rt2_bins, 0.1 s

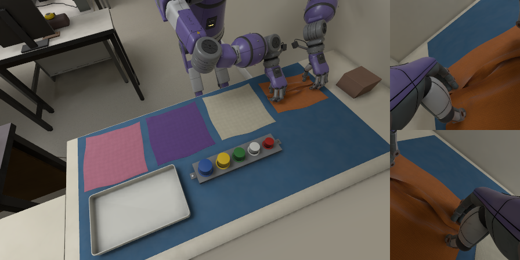R 445 141 15, 2 0 -100, 100 0 2, 31, tips 16 26 124, 20 68 125, 4 75 125, -12 66 121. L 451 322 15, 1 0 -100, -100 1 -1, 42, tips 15 -19 124, 21 -74 125, 4 -79 124, -13 -79 122. Base. Camera 892 -359 674, -53 12 -84, 35 93 -9

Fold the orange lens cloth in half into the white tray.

0 128 128 128 128 128 128 165 128 128 128 128 128 128 128 128 128 128 128 128 128 128 128 128 128 128 188 128 129 129 128 128 128 128 128 128 128 129 128 128 128 128
